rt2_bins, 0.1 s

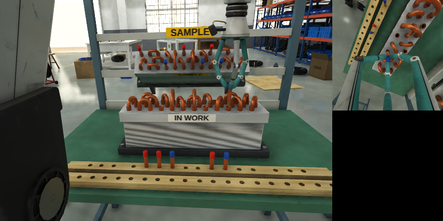R 561 -325 227, 0 0 -100, 100 0 0, 11, tips 0 -11 199, 11 6 199, -11 7 199. Base. Camera -121 -179 405, 93 9 -36, 8 -100 -3

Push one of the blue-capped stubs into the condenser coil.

0 128 128 126 128 128 128 255 128 128 128 128 128 128 128 128 128 128 128 128
